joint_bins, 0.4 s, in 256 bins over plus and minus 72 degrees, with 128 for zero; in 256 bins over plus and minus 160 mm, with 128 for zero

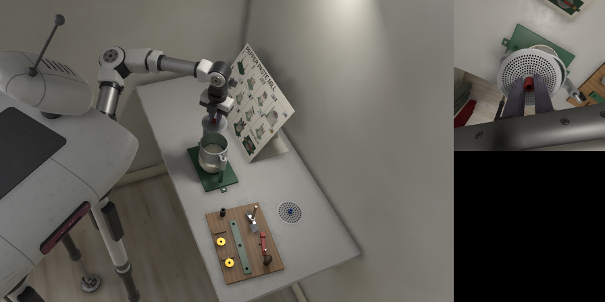R joints -34 107 76 108 69 97 98, 653 -176 232, 0 0 -100, 8 -100 0, 15. Torso joints 585. Camera -199 -634 1304, 56 26 -79, 52 -85 9

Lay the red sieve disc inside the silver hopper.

132 124 134 138 133 121 117 0 128
